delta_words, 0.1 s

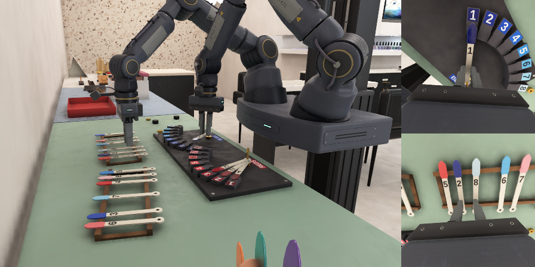R -219 283 909, 0 100 0, -37 0 93, 24. L 18 282 1017, -2 100 -5, -92 0 39, 12. Base. Camera 330, 0 27 96, 100 -1 0

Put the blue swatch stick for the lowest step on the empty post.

R right 6 near 15 tipaway 0 L down 10 near 2 tipaway 3 tipright 1 close 12 B500500500
